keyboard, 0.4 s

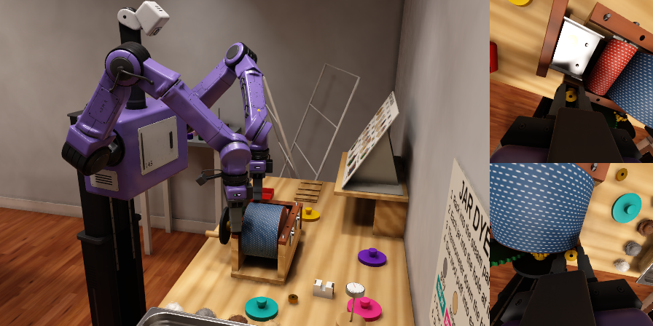R -27 542 1080, 0 100 0, 15 0 -99, 24. L 40 542 1293, 0 100 0, -6 0 -100, 22. Base. Camera 695, 0 32 95, 100 0 0

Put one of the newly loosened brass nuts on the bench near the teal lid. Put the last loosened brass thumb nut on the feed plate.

R> r1 x23 L> r1 x22
